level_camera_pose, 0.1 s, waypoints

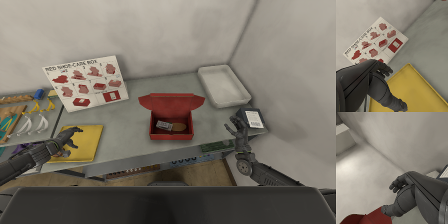R 291 499 282, -71 -22 67, 70 -22 68, 40, tips 12 13 105, 17 66 105, 3 66 105, -11 66 102, -23 67 92. L -475 616 244, 0 98 18, 4 18 -98, 73, tips 13 4 104, 18 -82 106, 4 -82 106, -11 -82 102, -23 -83 89. Base. Head 0 56. Camera 713, 0 83 56, 100 0 0
R573625320429478567570478568040t500500500i500500500m500500500r500500500l500500500 L381654311500598518504518402073t500500500i500500500m500500500r500500500l500500500 B500500500 E500500

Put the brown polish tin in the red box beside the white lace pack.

R573625320429479567570478567040r500501500 L364656306499598519503519402073t500500501r500500501 B500499500 E501500
